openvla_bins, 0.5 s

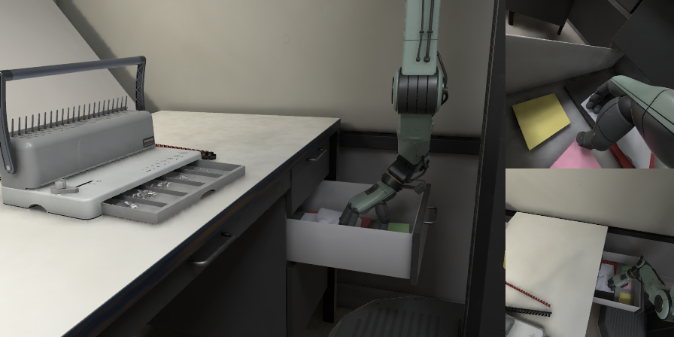R 316 198 1415, 1 96 28, -100 2 -5, 54, tips 19 20 149, 27 93 150, 5 93 149, -16 93 145. Camera 619, -3 -96 -27

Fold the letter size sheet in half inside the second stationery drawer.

142 130 120 128 112 124 118 128 128 128 128 128 128 128 128 128 128 128 128
